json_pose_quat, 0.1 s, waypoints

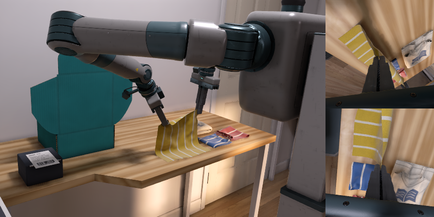R 478 -115 160, 9 6 -99, 100 0 9, 2. L 477 91 146, 7 -57 -82, 88 -35 32, 2. Base. Camera -420 916 547, 71 -65 -27, -66 -75 6
{"right": {"position": [0.478, -0.115, 0.160], "rotation": [0.011, 0.705, 0.707, 0.052], "gripper": 0.002}, "left": {"position": [0.477, 0.091, 0.146], "rotation": [0.276, 0.812, 0.499, -0.127], "gripper": 0.002}, "base": [0.000, 0.000, 0.000]}

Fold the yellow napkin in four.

{"right": {"position": [0.510, -0.115, 0.114], "rotation": [0.013, 0.705, 0.707, 0.055], "gripper": 0.000}, "left": {"position": [0.510, 0.092, 0.102], "rotation": [0.278, 0.811, 0.499, -0.124], "gripper": 0.005}, "base": [0.000, 0.001, 0.000]}
